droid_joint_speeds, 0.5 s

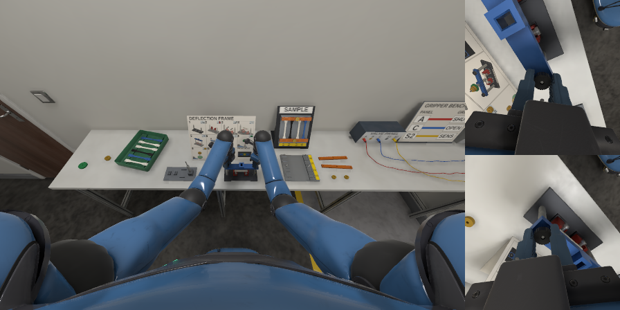R joints -9 27 72 0 -100 135, 592 -138 132, 0 0 -100, -81 59 0, 24. L joints -20 32 64 0 -97 -107, 592 32 132, 0 0 -100, -80 59 0, 25. Torso joints 830. Base. Head 0 54. Camera 104 -1 896, 59 0 -81, 0 -100 0

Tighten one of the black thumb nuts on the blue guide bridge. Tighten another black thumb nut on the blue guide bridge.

[0.00, 0.00, 0.00, 0.00, 0.00, 0.91, 0.61, -0.01, 0.00, -0.01, -0.01, 0.01, -0.91, 0.62, 0.000, 0.000, 0.000, 0.000, 0.00, 0.00]
